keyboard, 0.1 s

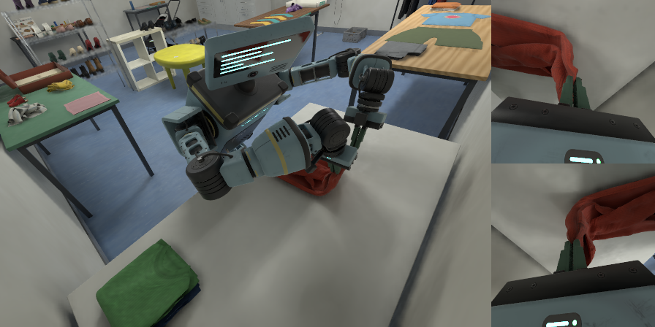R 219 512 498, 28 93 25, -73 4 68, 4. L 313 515 603, -22 93 -31, 74 -5 -67, 4. Base. Camera 669, -8 67 73, 99 12 0

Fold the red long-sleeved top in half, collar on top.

R> x4 L> x4 B -19 0 0.0
